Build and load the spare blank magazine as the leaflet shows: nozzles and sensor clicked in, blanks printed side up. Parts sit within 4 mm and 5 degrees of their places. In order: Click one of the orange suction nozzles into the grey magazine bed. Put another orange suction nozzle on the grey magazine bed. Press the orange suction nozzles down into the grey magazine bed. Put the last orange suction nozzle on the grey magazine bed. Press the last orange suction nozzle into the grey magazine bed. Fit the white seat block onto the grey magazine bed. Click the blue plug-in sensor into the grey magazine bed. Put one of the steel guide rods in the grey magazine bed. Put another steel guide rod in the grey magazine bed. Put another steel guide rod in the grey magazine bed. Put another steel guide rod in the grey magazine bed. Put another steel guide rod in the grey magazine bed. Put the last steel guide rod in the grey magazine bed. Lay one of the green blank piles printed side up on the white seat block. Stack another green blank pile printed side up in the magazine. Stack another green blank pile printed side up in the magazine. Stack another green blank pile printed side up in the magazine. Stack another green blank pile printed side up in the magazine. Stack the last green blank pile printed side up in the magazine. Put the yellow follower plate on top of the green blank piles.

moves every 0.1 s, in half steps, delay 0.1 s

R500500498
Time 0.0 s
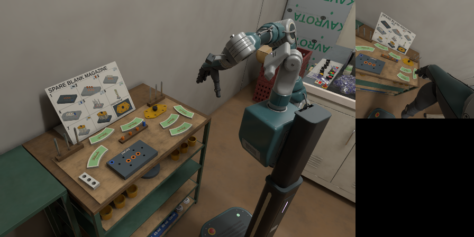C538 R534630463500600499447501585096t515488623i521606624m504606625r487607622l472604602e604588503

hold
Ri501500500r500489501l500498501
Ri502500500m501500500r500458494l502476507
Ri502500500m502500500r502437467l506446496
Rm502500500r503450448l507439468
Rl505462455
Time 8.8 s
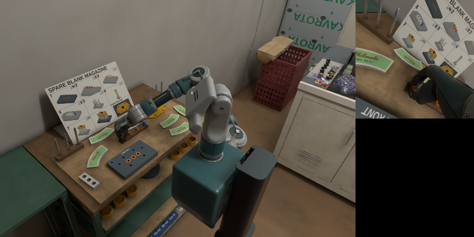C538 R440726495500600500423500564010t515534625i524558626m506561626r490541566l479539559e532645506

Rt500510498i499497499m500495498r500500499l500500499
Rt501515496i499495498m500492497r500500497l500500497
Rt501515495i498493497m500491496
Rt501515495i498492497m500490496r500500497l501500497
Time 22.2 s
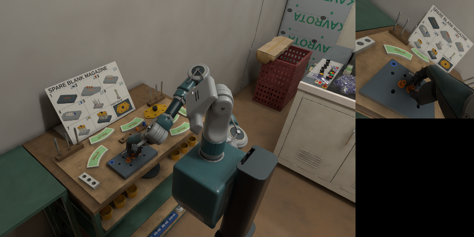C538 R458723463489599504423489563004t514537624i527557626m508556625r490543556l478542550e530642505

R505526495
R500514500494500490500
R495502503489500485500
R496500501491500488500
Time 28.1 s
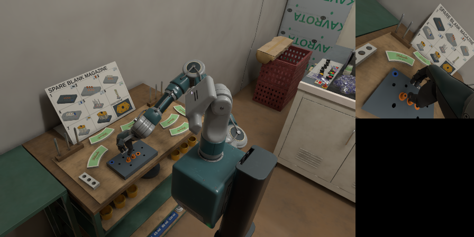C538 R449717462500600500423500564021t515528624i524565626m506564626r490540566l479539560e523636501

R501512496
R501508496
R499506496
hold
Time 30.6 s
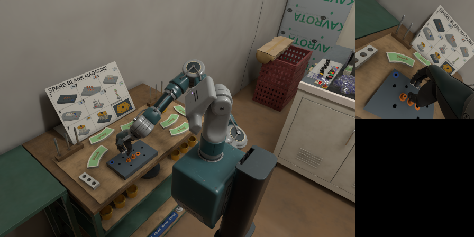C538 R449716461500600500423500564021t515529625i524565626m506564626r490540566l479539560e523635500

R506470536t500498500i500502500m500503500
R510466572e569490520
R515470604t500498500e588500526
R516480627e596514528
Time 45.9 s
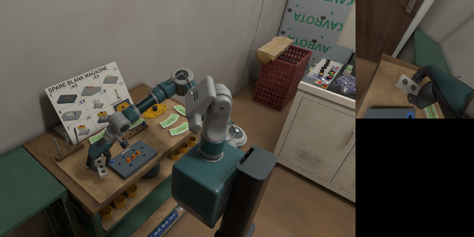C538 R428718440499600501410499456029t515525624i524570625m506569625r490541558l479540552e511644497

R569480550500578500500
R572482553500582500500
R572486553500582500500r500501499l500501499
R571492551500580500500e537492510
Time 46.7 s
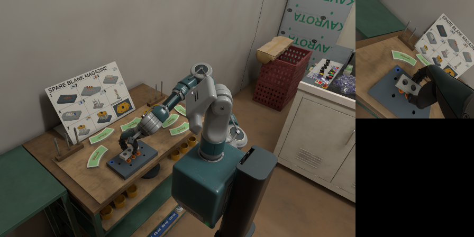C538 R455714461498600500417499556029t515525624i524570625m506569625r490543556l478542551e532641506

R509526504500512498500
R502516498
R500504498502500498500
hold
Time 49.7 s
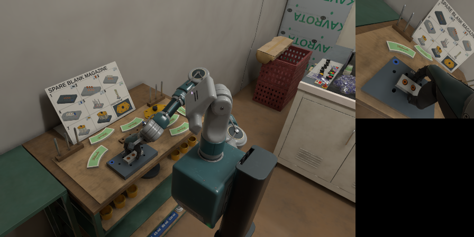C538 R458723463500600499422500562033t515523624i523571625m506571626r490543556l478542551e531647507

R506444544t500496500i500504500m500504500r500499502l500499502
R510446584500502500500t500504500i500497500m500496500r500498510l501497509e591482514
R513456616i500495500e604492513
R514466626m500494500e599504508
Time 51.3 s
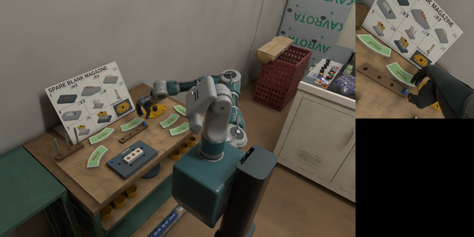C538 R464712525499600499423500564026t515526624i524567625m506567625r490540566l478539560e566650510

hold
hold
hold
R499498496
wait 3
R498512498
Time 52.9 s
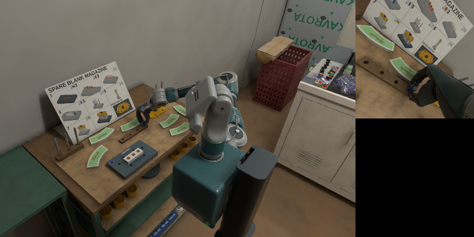C538 R463723525500600500423500563016t515531624i524561625m506563625r490540566l478539560e564653511

Rt500504500i500495500m500495500
Rt500499500i500494500m500495500
Rt500502499i500498499m500499499
Rt501509497i499497498m500498498r500500498l501500499
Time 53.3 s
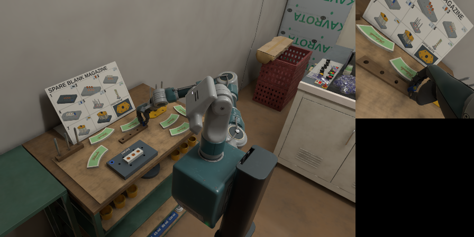C538 R463723525500600500423500563010t515532625i524557626m507558626r490540566l478539560e564653511

Rt501516495i499497498m499497498r500500497l501500497
R500496498t501516495i498494498m499495498
R500480498t501514496r500500497l501500497
R499460496t502512496i498492497m500493497r500500497
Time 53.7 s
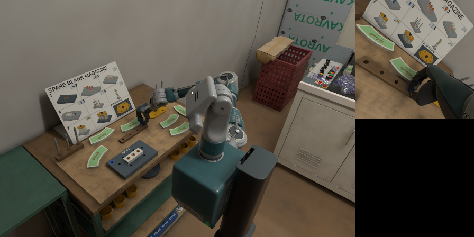C538 R463723525500600500423500563007t515535624i524557626m506559625r490540564l479539557e564653511

R494440482l500500498
R486434462r500500497l500500498
R471446428e470468497
R457466398m500494497r500501497l500501498e443468497
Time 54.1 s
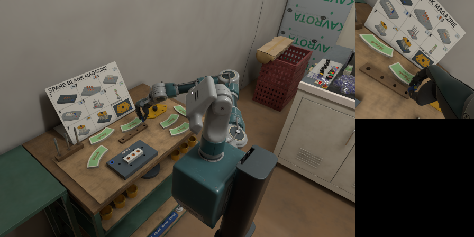C538 R462713522500600500423500563007t515535624i523556625m506558625r490540561l479539555e564650510

R451482380e429472496
R450490378e420476492
R452494378t501513496r500501498l500501498e414478489
R452498378e405480483
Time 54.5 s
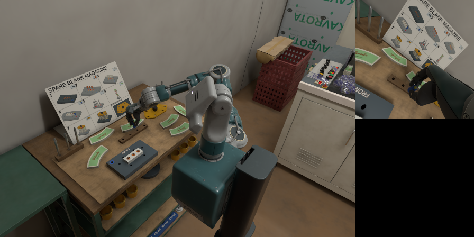C538 R453708499500600500423500563007t515535624i523556625m506558625r490541558l479540553e550643509

R452504378e397482475
R451508380r499501499l500501499e394488468
R454512385e398494462
R458516396e406500460
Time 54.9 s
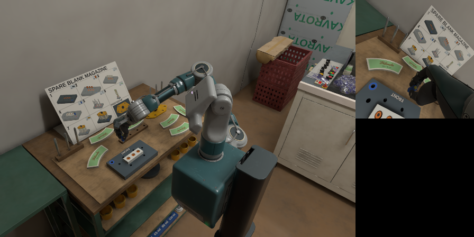C538 R443708474500600500423500563007t515535624i523556625m506558625r490542556l478541551e529639504

R464520414
R474524433
R487528460
R494526482
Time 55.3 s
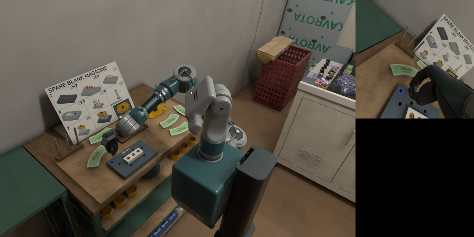C538 R435713455501600500423500563007t515535624i523556625m506558625r490542556l478542551e512640496

R499518496
hold
hold
hold
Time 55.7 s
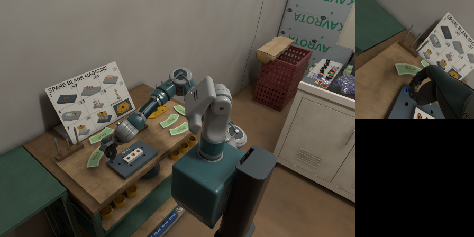C538 R434717453500600500423500563007t515535624i523556625m506558625r490542556l478542551e509643495

hold
R501500496502500500500t503520493i498490496m499490496l500500501
R501502496503500503500t503525490i498487495m499488494r500501500
R499502494503500503500t503526489
R499504496503500503500t503522491l501500500
R499504496503500503500t502517494i497491497m500490496
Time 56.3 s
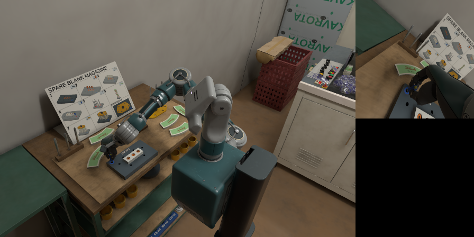C538 R434717453499600501423498563005t515536624i524555625m506558625r490543556l478542551e509643495

R501508496
R500510498
R500510498i498490496m500490495
R500508498
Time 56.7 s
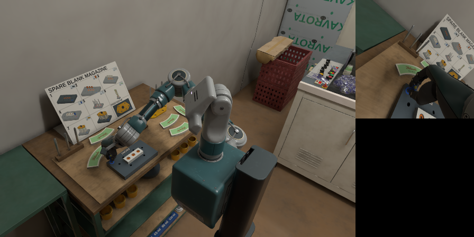C538 R434719453498600503423497563006t515536624i524556626m506558625r490543556l478542551e508644495

R501510496e497500497
R501510496502500500500
R501510496503500503500
R503512497503500505500
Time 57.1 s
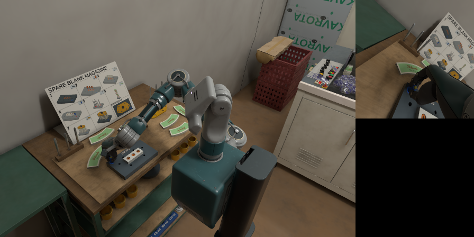C538 R434721453497600504423496563006t515535624i524555625m507558625r490543556l478542551e507644494

R505516497t503521492m499489495
R505520497502500502500t504525490i497488495m499487494
R505524497504500501500t504526489m499486493
R505526497504500501500
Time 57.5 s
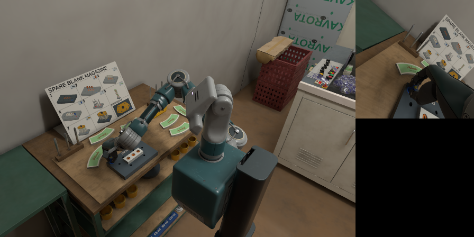C538 R434721453494600505423492563005t515536624i524555625m506558625r490543556l478542551e507645495

R503530497t503526489m499487494
R498500498t503525489
R500498498
hold
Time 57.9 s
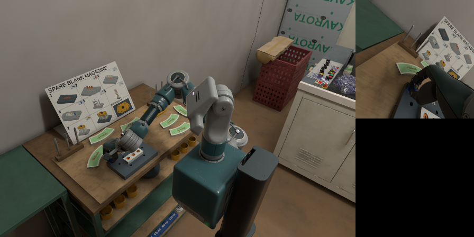C538 R435722453493600507423490563004t515537623i525555625m506559625r490543556l478542551e506645494

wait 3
R503500497t502519492i497491496m500490495
Rt501507498i499497499m500496499
Rt500499500i500501500m500501500
R502496498t500498500
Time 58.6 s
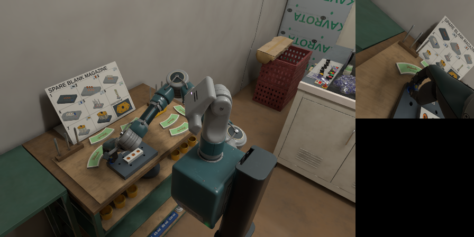C538 R435721453494600507423491563006t515537623i525556625m506560625r490543556l478542551e507645494

R502476498t500498500i500501500m500501500
R503452503t500498500i500501500m500501500
R511432531500500500500t500494500i500506499m500505499r500499501l500499501e545460516
R520428566498500500500t500497500i499505499m500503499r500499502l500500503e577460532
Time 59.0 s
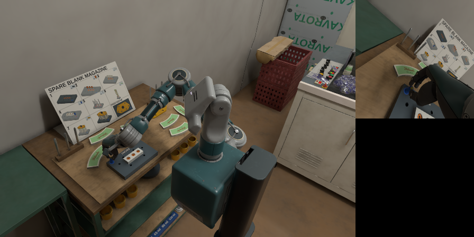C538 R435715454494600507423491563010t515534623i525558626m505562625r490543556l478542551e508643495

R527436596t500496501i499506500m501503500r500498506l501498505e601474543
R532450614498500498500m501500501r500499504l501497504e605492542
R534462622498500498500l501498504e608502539
R533466624498500498500r500500502l500499503e604508532
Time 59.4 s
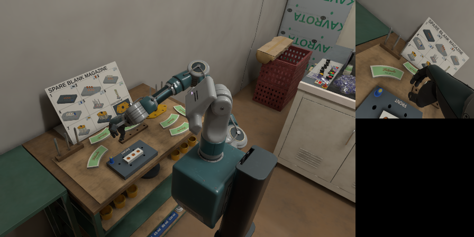C538 R441703475494600505423492563020t515529624i524564625m506565625r490541561l479539556e527637503

R535472625498500498500l500500502e595514524
R535474625498500498500r500500502l500500502e586518518
R537476625498500498500r500500502e575518511
R537478625498502498500r500500502e566514507
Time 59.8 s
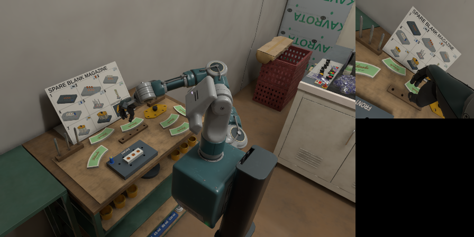C538 R448697502496600503423495563020t515529624i524564625m506565626r490541563l478539559e547639508

R535480627498500498500r500500502
R535480627498500498500
R535484627r500499501
R535484627500500498500e518514502
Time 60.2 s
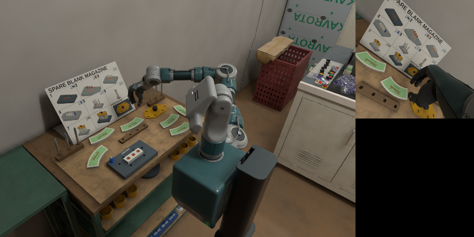C538 R455693529498600502423497564020t515529624i524564625m506565626r490541565l478539559e559643509

R537486627498500498500e503512503
R535488625e489508504
R534494621500500498500
R532496614500500498500
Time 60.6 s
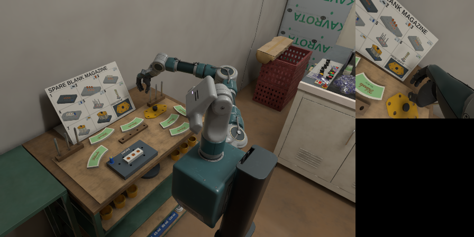C538 R463691557499600500423499564020t515529624i524564625m506565626r490540566l478539559e560645510

R527502596
R524510575500500498500
R515518544
R506520518
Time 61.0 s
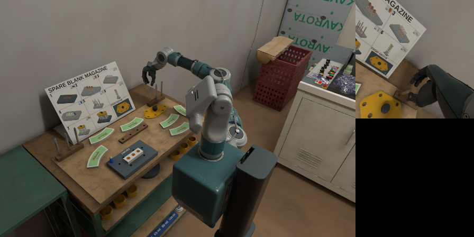C538 R468692576500600499423501564020t515529624i524564625m506565626r490540566l478539559e553648511

R502514502
hold
hold
hold
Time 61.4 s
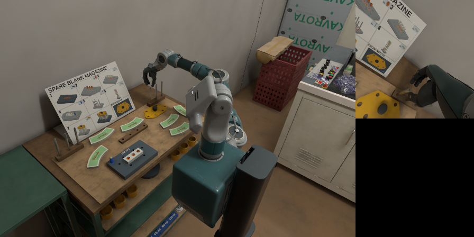C538 R468695578500600500423500564020t515529624i524564625m506565626r490540566l478539559e552650511

hold
R501510496
R503524497
R503536497
R501538496t500503500i499497500m500497500
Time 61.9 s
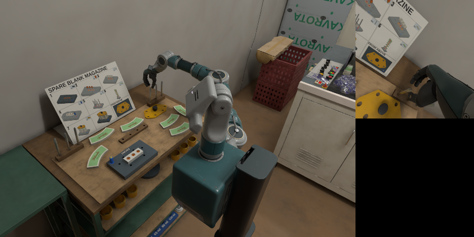C538 R468698578500600500423500564020t515529624i524564625m506565626r490540566l478539559e553651511

R499536496t500505500i499495500m500494500e496512501
R501528496t500505500i500495500e496508501
R501516496t500505500i500495500m500494500
Rt500505500i500495500m500494500
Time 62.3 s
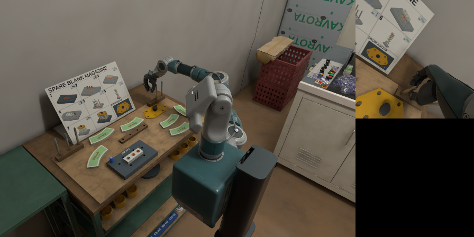C538 R468705578500600500423500564010t515534624i524560626m506559626r490540566l478539559e553653511

Rt500505500i500494500m500494500
Rt500505500i500494500m500494500
Rt500502499i500498499m500498499
Rt501507497i499498498m499498498r500501498l501500499
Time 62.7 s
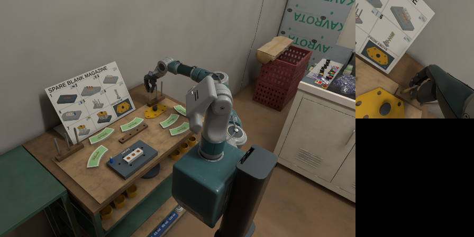C538 R468706578500600500423500564002t515537625i524555626m507553626r490540566l478539559e553654512

Rt501508497i499498498m499498498r500500497l501500497
Rt501509497i499496498m500496498r500500497
R499492496i499494499r500500497l501500497
R501476496t501506498r500500497
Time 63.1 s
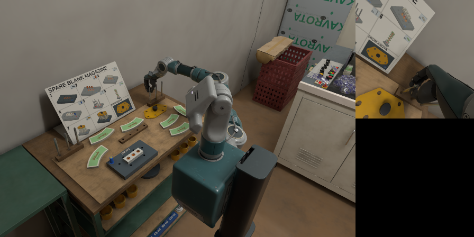C538 R468706578500600500423500564000t515539624i524556625m506552625r490540563l479539557e553654512

R501454494i498494498m500498499r500500497l500500498
R501430488
R496416472t501507498m500499500r500501498l500501498
R491430430e528466494
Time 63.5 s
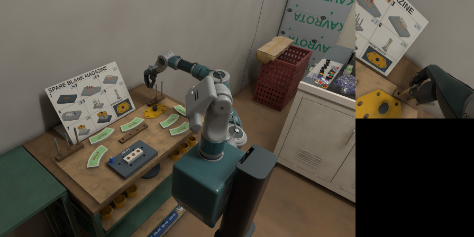C538 R468696577500600500423500564000t515539624i524555626m506551624r490540560l479539554e553651511

R486454390e549468491
R485472367r500501499l500501499e547476492
R484480363e539484492
R482488363e526486494
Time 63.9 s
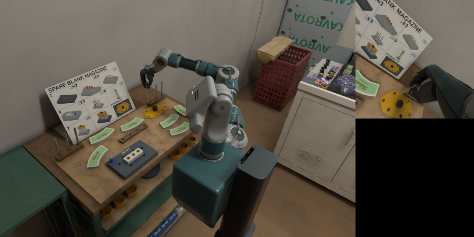C538 R466686555500600501423500564000t515539624i524556626m506551625r490541558l479541553e562644510

R482490363t500507498r499501499e518486494
R482492361e505484495
R482494361e495480495
R482496363500500500500
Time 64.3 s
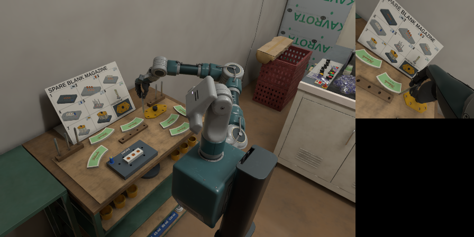C538 R462685526500600500423500564000t515539624i524555626m506551625r490542558l478541553e565641508

R482498363
R482500363
R481502365e451468491
R483506369e443464487
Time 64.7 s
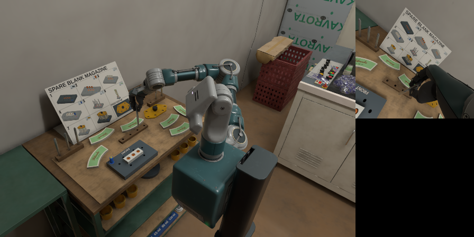C538 R459685498500600501423499564000t515539624i524556626m506551625r490542558l478541552e560636507

R485510378e440468486
R488520401e443480489
R490530426e452492493
R495534460e470502497
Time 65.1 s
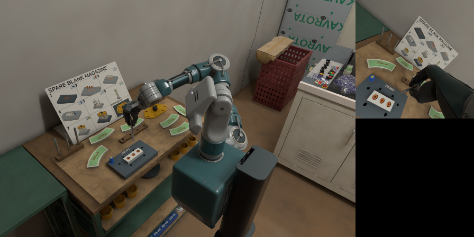C538 R456688475500600501423500564000t515539624i524556626m506551625r490542558l478541552e547629504

R499530485
R501518496
hold
hold
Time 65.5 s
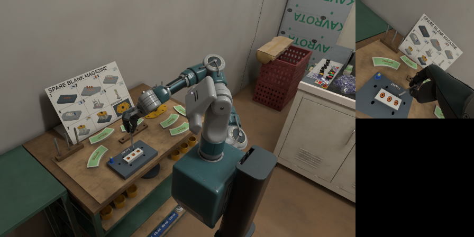C538 R455694472500600500423500564000t515539624i524556626m506551625r490542558l478541552e542630504

R500498498
hold
hold
hold
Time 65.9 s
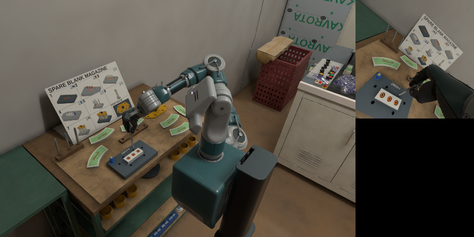C538 R455694472500600500423500564000t515539624i524556626m506551625r490542558l478541552e542630504

hold
R500500502
R499504506
R500506508t501506498m499500500
R501506506
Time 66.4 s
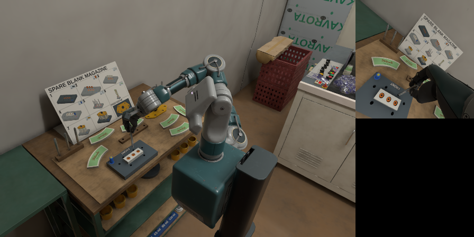C538 R455694473500600500423500564000t515539624i524556626m506551625r490542558l478541552e543631504

R501506504
R500508502
R500510502i499493497m501500500
R500510500
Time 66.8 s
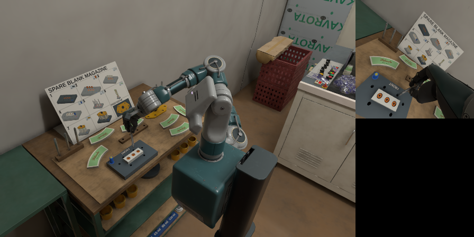C538 R455696475500600500423500564000t515539624i524556626m505552625r490542558l478541552e543632505

R500510498
R501510496
R501510496
R500510498
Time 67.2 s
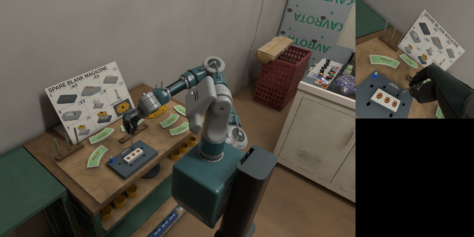C538 R455698475500600500423500564000t515539624i525555625m506552625r490542558l478541552e543633505

R500510498
R501510496
R503510495
R500498498
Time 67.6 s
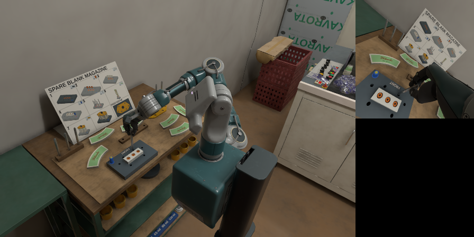C538 R455700475500600500423500564000t515539624i525555625m506552625r490542558l478541552e542634506

R498498500
hold
hold
hold
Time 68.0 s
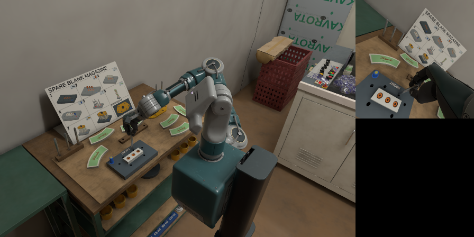C538 R455700475500600500423500564000t515539624i525555625m506552625r490542558l478541552e542634506

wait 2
R502496498
R506494499
R506498499
R503506497
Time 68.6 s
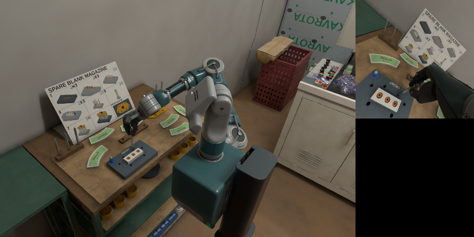C538 R456700475500600500423500564000t515539624i525555625m506552625r490542558l478541552e543634506

R501510496
R501510494
R501510494
R504510493
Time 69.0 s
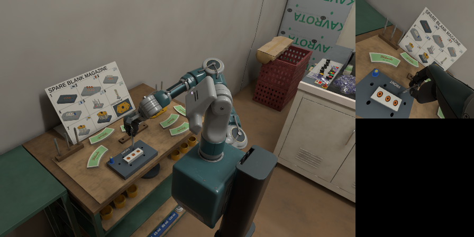C538 R456702475500600500423500564000t515539624i525555625m506552625r490542558l478541552e543635506

R504510493t502507498i498494498
R504510493
R501510494
R501510496
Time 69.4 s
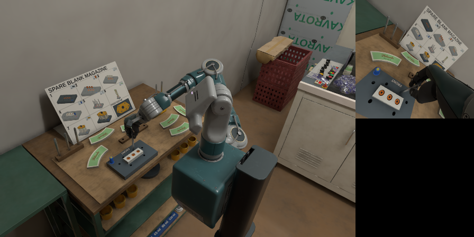C538 R457704474500600500423500564000t515539624i524555625m506552625r490542558l478541552e542636506

R498510498
R500510498
R501512496
R501498496
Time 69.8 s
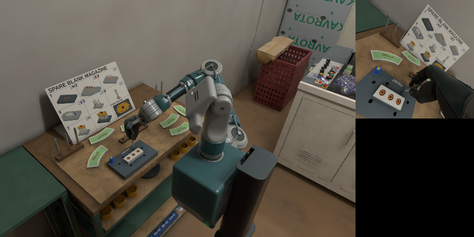C538 R457706474500600500423500564000t515539624i524555625m506552625r490542558l478541552e542637507

hold
hold
hold
hold
